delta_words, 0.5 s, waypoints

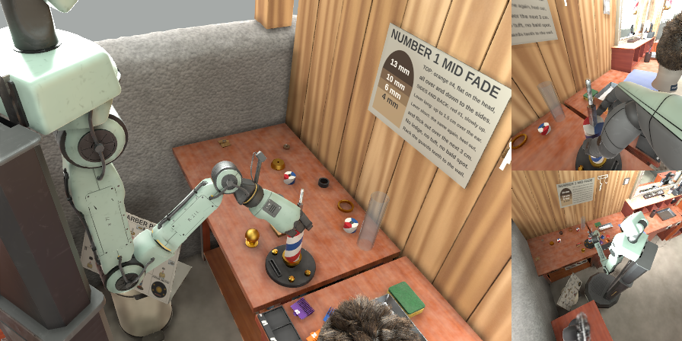R 157 854 819, 43 79 44, 72 0 -70, 36, tips 20 18 149, 19 94 150, 8 52 89, -13 48 79. Base. Camera 1836, 3 64 77, 100 -5 0

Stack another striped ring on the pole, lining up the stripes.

R left 7 up 128 away 8 tipnear 2 cw 6 tipright 1 open 1t500499500i500502500m500500500r500500501 B500500500
